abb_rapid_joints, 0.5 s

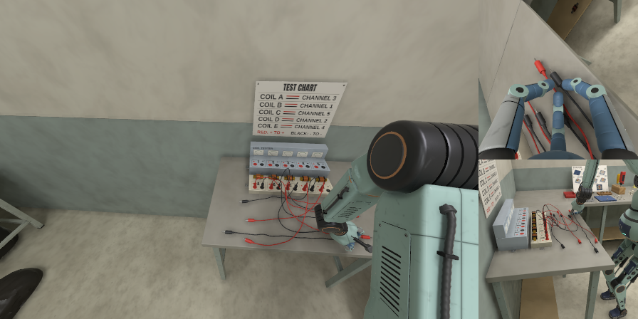R joints 8 32 131 -95 39 -15, 361 -222 25, 10 -67 -74, -11 73 -67, 15, tips 0 -16 147, 14 8 147, -13 8 147. Torso joints 282. Base. Camera 56 215 691, 75 5 -66, 6 -100 0
MoveAbsJ [8.4,31.8,130.7,-95.1,39.3,-15.3], vmax, fine, tool0;
g_MoveTo 15.0;
Set_thumb [0.0,-15.7,146.6];
Set_index [13.5,7.7,146.7];
Set_middle [-13.2,7.7,146.7];
Set_torso [282.2];
Set_base [0.0,0.0,0.0];

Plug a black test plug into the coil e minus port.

MoveAbsJ [9.2,33.2,130.2,-96.9,39.2,-13.8], vmax, fine, tool0;
Set_thumb [0.0,-15.1,146.8];
Set_index [13.2,8.2,147.0];
Set_middle [-13.1,7.7,146.7];
Set_base [-0.1,0.0,0.0];
